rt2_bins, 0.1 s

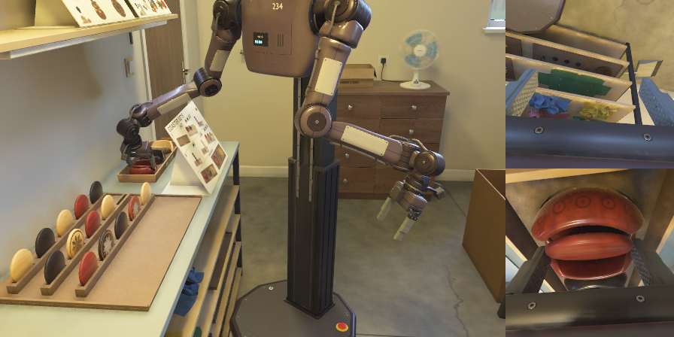R 241 -616 47, -38 -29 -88, 61 -79 0, 86. L 86 411 70, 35 -29 -89, 64 77 0, 110. Base. Camera 1155 888 696, -67 -64 -37, -68 73 -2

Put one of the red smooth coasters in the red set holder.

0 128 128 126 128 128 128 77 128 128 128 128 128 128 0 128 128 128
